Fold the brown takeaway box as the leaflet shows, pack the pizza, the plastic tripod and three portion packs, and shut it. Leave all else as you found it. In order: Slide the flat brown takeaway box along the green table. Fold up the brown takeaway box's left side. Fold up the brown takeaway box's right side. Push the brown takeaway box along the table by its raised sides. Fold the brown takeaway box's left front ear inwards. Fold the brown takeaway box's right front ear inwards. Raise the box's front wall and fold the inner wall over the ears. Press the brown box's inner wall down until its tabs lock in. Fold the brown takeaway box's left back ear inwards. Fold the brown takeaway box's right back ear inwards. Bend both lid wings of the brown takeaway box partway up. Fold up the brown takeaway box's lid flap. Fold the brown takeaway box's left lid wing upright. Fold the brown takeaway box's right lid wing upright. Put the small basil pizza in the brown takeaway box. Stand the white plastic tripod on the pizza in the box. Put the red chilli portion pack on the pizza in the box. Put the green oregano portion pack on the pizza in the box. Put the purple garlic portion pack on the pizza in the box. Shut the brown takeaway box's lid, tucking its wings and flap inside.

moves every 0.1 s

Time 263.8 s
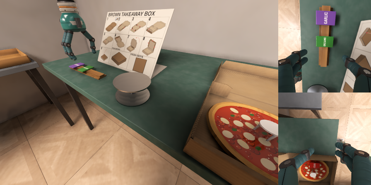C538 R613518226500600501448501414054t500464645i512535646m488535646e611443152 L430536369500600500554500584091t500555646i512447647m488447647e398444311 E531538

L487525509
L495525503
L499512501
hold
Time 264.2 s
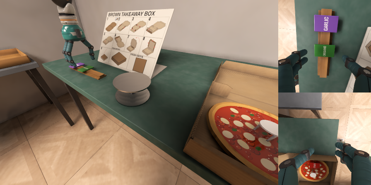C538 R614518226500600500448501414054t500464645i512535646m488535646e611443152 L426544371500600500553500584091t500555646i512447647m488447647e400448313 E531538

hold
hold
L499511501
L499521501
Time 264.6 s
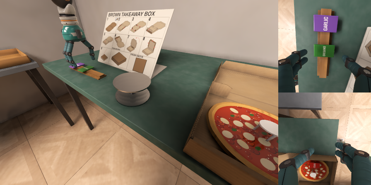C538 R613518226500600501448501414054t500464645i512535646m488535646e611443152 L426546371500600500553500585091t500555646i512447647m488447647e401449313 E531538

L499522500
L500517500
L500512500
L500508500
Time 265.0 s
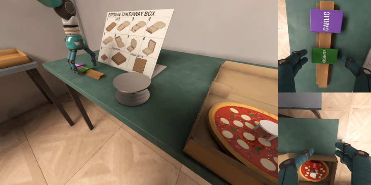C538 R613518226500600501448501414054t500464645i512535646m488535646e611443152 L426554371500600500553500585091t500555646i512447647m488447647e403453315 E531538

hold
hold
hold
Lt500491500i500504500m500504500
hold
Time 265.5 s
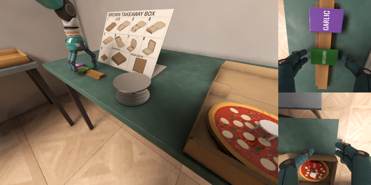C538 R614518226500600501448501414054t500464645i512535646m488535646e611443152 L426555371500600500553500585089t500553646i512447647m488447647e403453315 E531538

Lt500493500i500504500m500504500
Lt500499500i500505500m500504500
Lm500504500
Li500505500m500504500
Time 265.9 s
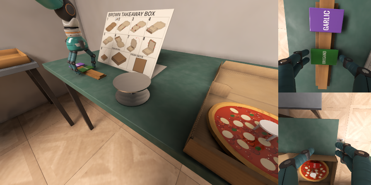C538 R613518226500600501448501414054t500464645i512535646m488535646e611443152 L426555371500600500553500585078t500547646i512453647m488452647e403453315 E531538

Lt500499500i500505500m500504500
Lt500497500i500505500m500505500
Li500505500m500505500
Lt500497500i500505500m500505500
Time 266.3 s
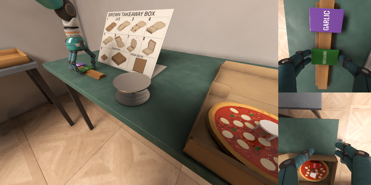C538 R613518226500600501448501414054t500464645i512535646m488535646e611443152 L426555371500600500553500585071t500546646i512458647m488457647e403453315 E531538

Lt500497500i500505500m500505500
Lt500496500i500505500m500505500
Lt500501500i500500499m500500499
Lt500497500i500502500m500502500
Lt500494499i500504499m500503499
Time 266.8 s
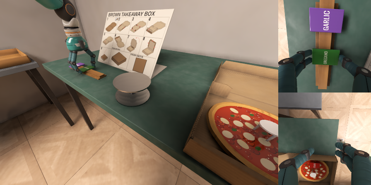C538 R613518226500600501448501414054t500464645i512535646m488535646e611443152 L426555371500600500553500585069t500545646i512460646m488460646e403453315 E531538

Li500504500m500504500
Lt500494500i500505500m500505500
Lt500494500
hold
hold
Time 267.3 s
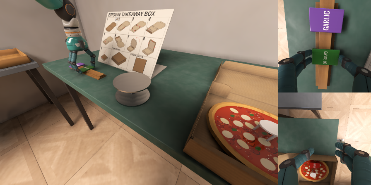C538 R613518226500600501448501414054t500464645i512535646m488535646e611443152 L426555371500600500553500585067t500544646i512461647m488461647e403453315 E531538

L500497500
L500492500
L500481500
L501470500
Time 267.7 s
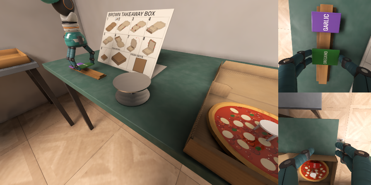C538 R613518226500600501448501414054t500464645i512535646m488535646e612443152 L426549371500600500553500585067t500544646i512461647m488461647e402451314 E531538

L502464499e493482492
L506465497500501500500
L515472491
L525480487
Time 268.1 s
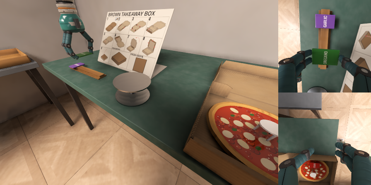C538 R613518226500600501448501414054t500464645i512535646m488535646e612443152 L431535369500600500554500584067t500544646i512461647m488461647e398444311 E531538

L532488484500501500500
L535494482
L538498480499501500500
L539499480499501500500e517493507
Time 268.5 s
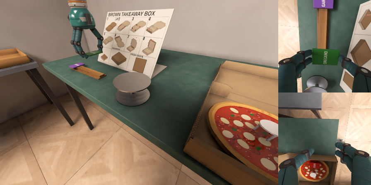C538 R613518226500600501448501414054t500464645i512535646m488535646e612443152 L447532361500600500555500583067t500544646i512461647m488461647e401441311 E531538

L539500479e519492507
L541500478500501500500
L542501477
L543500478500501499500
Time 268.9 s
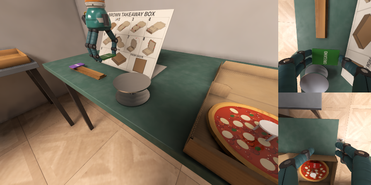C538 R614518226500600500448501414054t500464645i512535646m488535646e611443152 L465533351499600500556500583067t500544646i512461647m488461647e410438315 E531538

L545500477
L545500476499501500500e532494508
L546500475e536494507
L547500475500501499500e537496506
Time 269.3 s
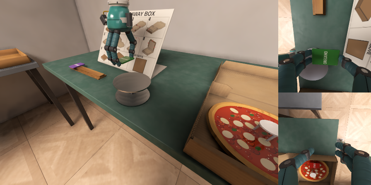C538 R613518226500600501448501414054t500464645i512535646m488535646e611443152 L485533340500600500557500582067t500544646i512461647m488461647e424436318 E531538

L547500475500502499500
L546501475
L547499476
L547500475500501500500
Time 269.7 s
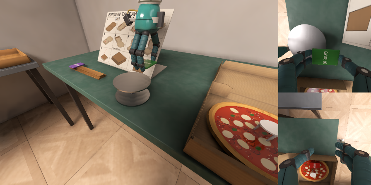C538 R613518226500600501448501414054t500464645i512535646m488535646e611443152 L506533330500600500559500581067t500544646i512461647m488461647e441436320 E531538

L546500476
L546500476500501499500e543501493
L544500476500501499500
L543500476500501500500
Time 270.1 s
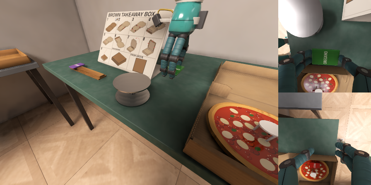C538 R614518226500600501448501414054t500464645i512535646m488535646e611443152 L526533319500600500560500580067t500544646i512461647m488461647e460437317 E531538

L542501477499501500500
L542500478
L540500479500501499500
L538500480
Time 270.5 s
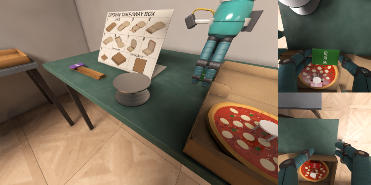C538 R613518226500600500448501414054t500464645i512535646m488535646e611443152 L545533310500600500561500579067t500544646i512461647m488461647e476441312 E531538

L537500480500501500500
L536502481500501500500
L535503482
L532506483500501499500
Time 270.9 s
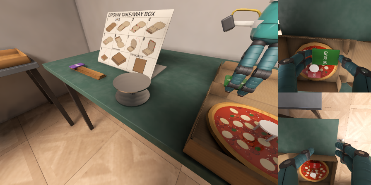C538 R613518226500600500448501414054t500464645i512535646m488535646e611443152 L560534301500600499562501578067t500544646i512461647m488461647e490446304 E531538

L527514485
L521523489501501500500
L512530494
L504532499
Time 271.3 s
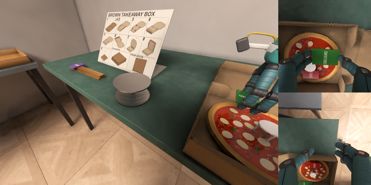C538 R613518226500600500448501414054t500464645i512535646m488535646e611443153 L568545297499600500563500577067t500544646i512461647m488461647e499456297 E531538

L500527500
L499519500
L500512500
L500508500
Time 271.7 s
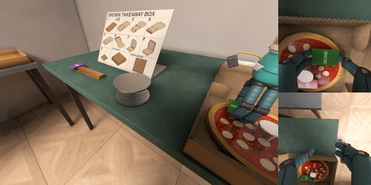C538 R613518226500600501448501414054t500464645i512535646m488535646e611443152 L568553297500600500563500577067t500544646i512461647m488461647e501462296 E531538

L500505500
hold
hold
L500502500
hold
hold
L500500500
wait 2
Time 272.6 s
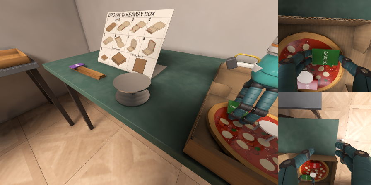C538 R613518226500600500448501414054t500464645i512535646m488535646e612443152 L568553297500600500563500577067t500544646i512461647m488461647e501463296 E531538

hold
L500500500
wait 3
Lt500496500i500503500m500503500
Lt500499500i500501500m500501500
Lt500501500i500499500m500499500
Lt500502500i500497500m500497500
Lt500503500i500496500m500496500
Lt500504500i500494500m500494500
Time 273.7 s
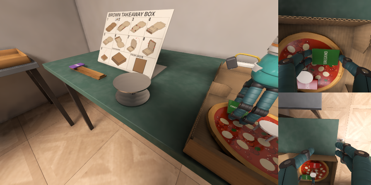C538 R613518226500600501448501414054t500464645i512535646m488535646e611443152 L568553297500600500563500577071t500546646i512459647m488459647e501463296 E531538

Lt500504500i500491500m500491500
Lt500502500i500491500m500491500
Li500492500
Lm500496500
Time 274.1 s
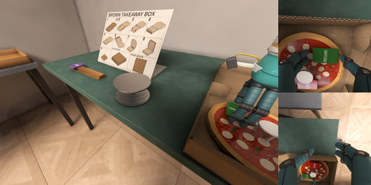C538 R613518226500600501448501414054t500464645i512535646m488535646e611443152 L568553297500600500563500577082t500550646i512450647m488450647e501463296 E531538

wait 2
Li500501500m500500499
Li500503500
Li500504500m500501500
L500497500t500505500i500498500m500497500
L500485501
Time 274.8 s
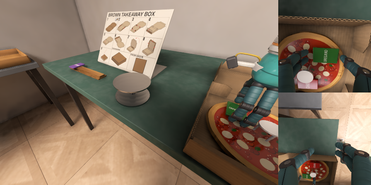C538 R613518226500600501448501414054t500464645i512535646m488535646e611443152 L568552297500600500563500577086t500551646i512449647m488448646e501463296 E531538

L499472501m500498500
L496467502
L491469505
L482477510500499500500
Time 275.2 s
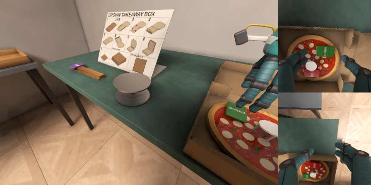C538 R613518226500600501448501414054t500464645i512535646m488535646e611443152 L565538299500600501563499578090t500554646i512447647m488447646e497453299 E531538

L473485515
L468492518
L467496518
L466498519499499501500
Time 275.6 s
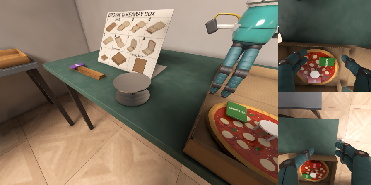C538 R613518226500600501448501414054t500464645i512535646m488535646e612443152 L551535307500600500562500578090t500554646i512447647m488447646e485445307 E531538

L464499520
L462500521500499500500
L461500521
L460499521500499500500e467489511
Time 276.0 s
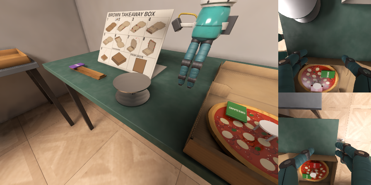C538 R613518226500600501448501414054t500464645i512535646m488535646e612443152 L534535316500600500561500579090t500554646i512447647m488447646e470442315 E531538

L459500522500499501500e466491510
L459500523e463496510
L457501523500499501500e461497508
L456499524500499500500e461494505
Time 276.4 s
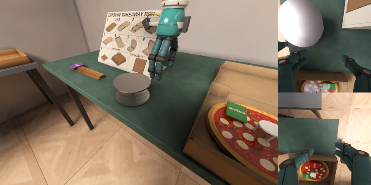C538 R613518226500600501448501414054t500464645i512535646m488535646e611443152 L515535326500600500560500580090t500554646i512447647m488447646e454439319 E531538

L456500524e461497504
L456501525500499501500
L455499525
L454500525500499500500
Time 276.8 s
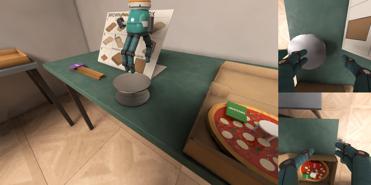C538 R613518226500600501448501414054t500464645i512535646m488535646e611443152 L495535336500600500559500581090t500554646i512447647m488447646e436438320 E531538

L454500525500499500500
L455500525
L455500525500499501500
L455500524e471502493
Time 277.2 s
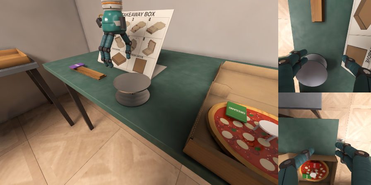C538 R613518226500600501448501414054t500464645i512535646m488535646e611443152 L475535347500600500558500582090t500554646i512447647m488447646e419440318 E531538

L456500524500499500500e473501492
L457499524501499500500e475503492
L457500523e477504492
L458500523500499500500e481504493
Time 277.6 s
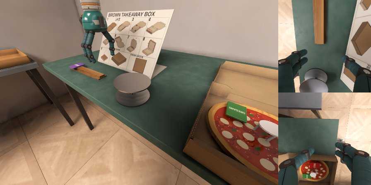C538 R613518226500600501448501414054t500464645i512535646m488535646e611443152 L456535358500600500557500582090t500554646i512447647m488447646e408441314 E531538

L459501522
L461499521500499500500
L462499521
L463500520501499501500
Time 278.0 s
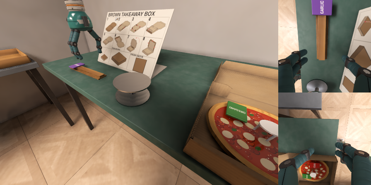C538 R613518226500600501448501414054t500464645i512535646m488535646e611443152 L438534367500600500556500583090t500554646i512447647m488447646e401443312 E531538

L464500520
L465501519500499500500
L466501518
L467501518
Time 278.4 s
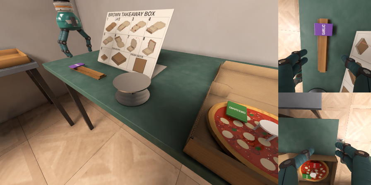C538 R613518226500600501448501414054t500464645i512535646m488535646e611443152 L422534375500600500555500584090t500554646i512447647m488447646e398446311 E531538

L468502518500499500500
L469506517e506508505
L473511514
L483521509501499501500
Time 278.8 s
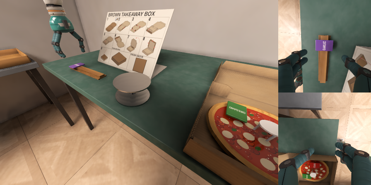C538 R613518226500600501448501414054t500464645i512535646m488535646e611443152 L410538382500600500554500584090t500554646i512447647m488447646e400450313 E531538

L492527504
L498517502
L499505501
hold
hold
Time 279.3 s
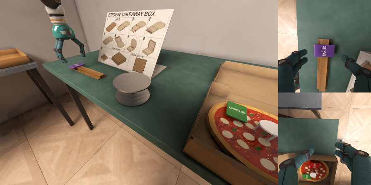C538 R613518226500600501448501414054t500464645i512535646m488535646e611443152 L409544383500600500554500584090t500554646i512447647m488447646e402455315 E531538

hold
L500502500
L499510500
L499519500
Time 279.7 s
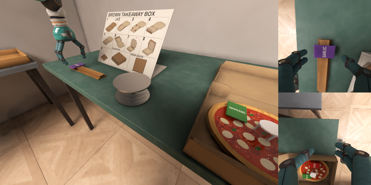C538 R613518226500600501448501414054t500464645i512535646m488535646e611443152 L408547383500600500554500584090t500554646i512447647m488447646e402456316 E531538

L499521500
L499517500
L500512500
L500508500
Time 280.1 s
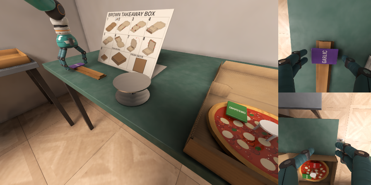C538 R613518226500600501448501414054t500464645i512535646m488535646e611443152 L408554383500600500554500584090t500554646i512447647m488447646e404460317 E531538

L500504500
hold
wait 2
Lt500493500i500505500m500506500
hold
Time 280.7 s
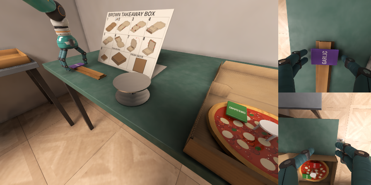C538 R614518226500600501448501414054t500464645i512535646m488535646e611443152 L408555383500600500554500584086t500551646i512449647m488449646e404461317 E531538

hold
Lt500498500i500505500m500506500
Li500505500m500506500
Li500505500
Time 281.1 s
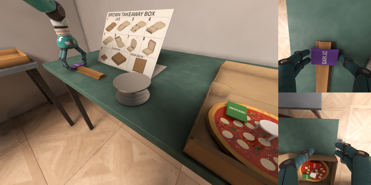C538 R613518226500600501448501414054t500464645i512535646m488535646e611443152 L408555383500600500554500584076t500548646i512454647m488456646e404461317 E531538

Lt500498500i500505500m500505500
Lt500497500i500505500m500505500
Lt500496500i500505500m500505500
Lt500496500i500505500m500505500
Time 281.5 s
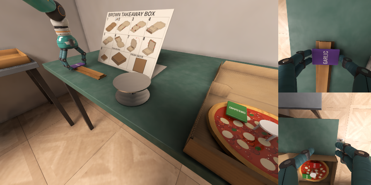C538 R613518226500600501448501414054t500464645i512535646m488535646e611443152 L408555383500600500554500584068t500545646i512460647m488461646e404461317 E531538

Lt500501500i500505500m500500501
Lt500501500i500501500
Lt500496500i500502500m500502500
Lt500492499i500503499m500505499
hold
Li500504499m500505499
Lt500494500i500505500
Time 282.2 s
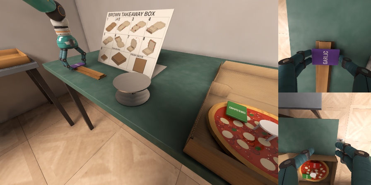C538 R613518226500600501448501414054t500464645i512535646m488535646e611443152 L408555383500600500554500584067t500544645i512460646m488461647e404461317 E531538

hold
hold
L500497500
L500492500
